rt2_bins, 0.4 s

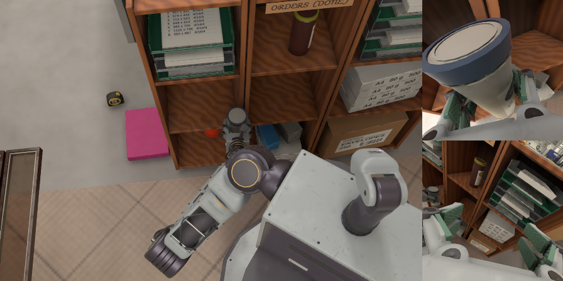R 472 -75 1015, 55 70 -46, 83 -53 18, 112. L 340 471 564, 72 45 -52, 52 -85 -2, 69. Camera -321 93 2007, 35 27 -90, 53 -85 -4

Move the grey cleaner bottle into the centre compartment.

0 128 128 128 128 128 128 0 175 67 129 128 128 105 109
